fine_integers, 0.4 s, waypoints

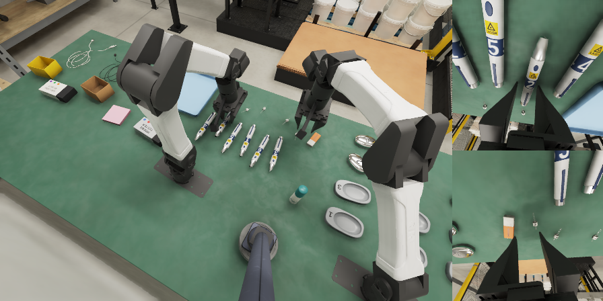R 398 28 54, 19 -1 -98, -17 99 -4, 43. L 320 290 16, 26 -1 -97, -5 100 -3, 37. Camera -103 35 629, 43 26 -86, 52 -85 0
39761,2802,5381,-2511,29374,-387,4298,31986,29017,1591,-803,28789,-268,3667

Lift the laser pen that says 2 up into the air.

39768,2805,5384,-2509,29374,-385,4298,32303,29008,1428,-800,28661,-276,3714
